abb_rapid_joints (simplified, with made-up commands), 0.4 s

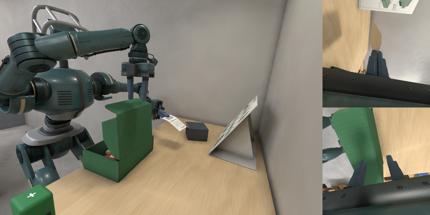R joints 115 6 -89 61 -70 106 -37, 501 -13 272, 0 -1 -100, 100 8 0, 46. L joints 70 79 -87 130 -11 -29 3, 510 230 143, 91 -38 -17, 16 -6 99, 0. Torso joints 284. Base. Camera 830 -447 360, -45 86 -22, 88 47 6
T_ROB_R: MoveAbsJ [115.4,6.3,-88.7,60.6,-70.0,106.0,-37.2], v10, fine, tool0;
T_ROB_R: g_MoveTo 46.2;
T_ROB_L: MoveAbsJ [70.3,79.0,-86.6,130.0,-10.6,-28.8,2.5], v10, fine, tool0;
T_ROB_L: g_MoveTo 0.1;
Set_torso [284.0];
Set_base [0.0,0.0,0.0];

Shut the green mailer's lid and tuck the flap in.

T_ROB_R: MoveAbsJ [114.4,7.7,-88.6,63.8,-69.9,104.7,-35.6], v40, fine, tool0;
T_ROB_R: g_MoveTo 33.6;
T_ROB_L: g_MoveTo 0.4;
Set_base [0.0,0.1,0.0];
